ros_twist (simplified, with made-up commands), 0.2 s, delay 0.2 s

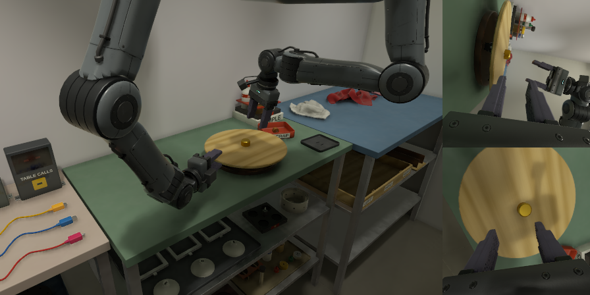R 323 -106 168, 18 9 -98, 97 14 19, 60. L 233 86 103, 60 -80 -2, 1 -2 100, 34. Base. Camera -534 423 569, 81 -37 -45, -42 -91 1

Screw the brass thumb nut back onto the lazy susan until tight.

right_twist: {linear: {x: -0.008, y: -0.003, z: 0.009}, angular: {x: 0.03, y: -0.03, z: 0.00}}
right_gripper: {position: 0.060}
left_twist: {linear: {x: 0.000, y: 0.000, z: 0.000}, angular: {x: 0.00, y: 0.00, z: 0.00}}
left_gripper: {position: 0.034}
cmd_vel: {linear: {x: 0.000, y: 0.000}, angular: {z: 0.00}}
